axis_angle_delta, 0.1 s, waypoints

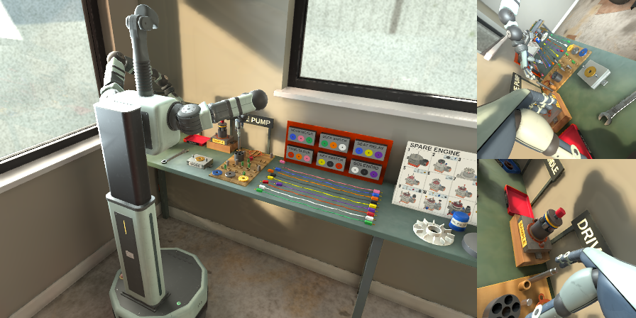R 570 -174 945, -1 1 -100, 83 56 0, 81, tips 13 -10 103, 20 88 105, 5 89 105, -9 34 55. L 518 206 1013, 0 0 -100, -7 100 0, 81, tips 13 10 103, 18 -89 104, 3 -89 105, -11 -90 102. Base. Camera -927 -934 1638, 79 40 -46, 46 -89 2

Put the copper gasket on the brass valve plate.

right position: 4.0 -3.8 -0.5; rotation: -0.06 -0.32 0.95 0.8; thumb: -0.1 0.0 0.0; index: 0.0 0.0 0.0; middle: 0.0 0.1 0.0; ring: 0.0 0.0 -0.1
left position: 0.0 0.0 0.0; rotation: 0.04 0.67 0.74 0.3
